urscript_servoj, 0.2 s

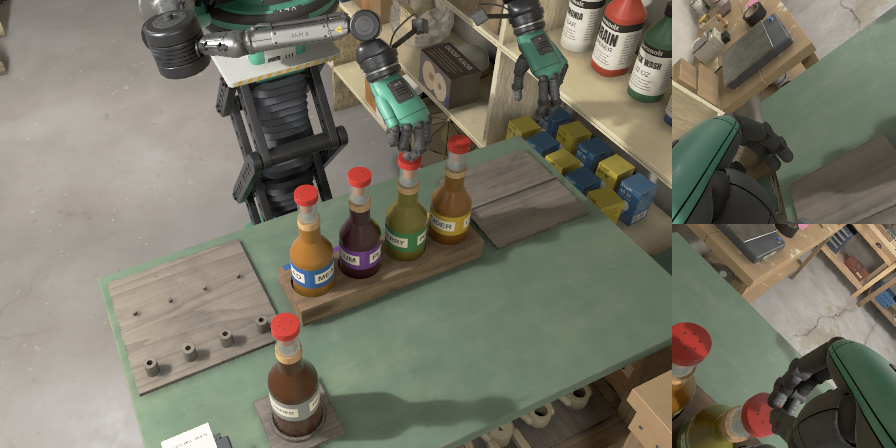R joints 98 16 -84 79 64 -76 54, 582 34 298, 0 -1 -100, 98 19 0, 0, tips 16 43 121, 23 56 124, 6 55 123, -10 41 59, -21 40 53. L joints 99 76 -91 107 -109 64 -140, 522 342 257, 0 -1 -100, -100 -7 0, 53, tips 15 -13 124, 24 -80 126, 7 -81 125, -10 -40 66, -22 -40 59. Torso joints 341. Base. Camera 1367 -437 1043, -65 27 -71, 41 91 -3
servoj([1.7028, 0.2825, -1.4645, 1.3743, 1.1165, -1.3281, 0.9348]) # right
rq_move(255) # right
set_thumb([0.016, 0.043, 0.121]) # right
set_index([0.023, 0.056, 0.124]) # right
set_middle([0.006, 0.055, 0.123]) # right
set_ring([-0.010, 0.041, 0.059]) # right
set_little([-0.021, 0.040, 0.053]) # right
servoj([1.7198, 1.3228, -1.5864, 1.8715, -1.9083, 1.1253, -2.4454]) # left
rq_move(115) # left
set_thumb([0.015, -0.013, 0.124]) # left
set_index([0.024, -0.080, 0.126]) # left
set_middle([0.007, -0.081, 0.125]) # left
set_ring([-0.010, -0.040, 0.066]) # left
set_little([-0.022, -0.040, 0.059]) # left
set_torso([0.341])
set_base([0.000, 0.000, 0.0000])

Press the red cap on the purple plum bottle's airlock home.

servoj([1.7370, 0.3617, -1.4746, 1.4278, 1.1412, -1.3520, 0.9596]) # right
rq_move(222) # right
set_thumb([0.015, 0.033, 0.125]) # right
set_index([0.024, 0.060, 0.125]) # right
set_middle([0.006, 0.061, 0.125]) # right
set_ring([-0.010, 0.040, 0.063]) # right
set_little([-0.021, 0.039, 0.059]) # right
servoj([1.7273, 1.3220, -1.5813, 1.8717, -1.9033, 1.1348, -2.4478]) # left
set_index([0.024, -0.081, 0.126]) # left
set_torso([0.338])
set_base([0.000, 0.000, 0.0002])
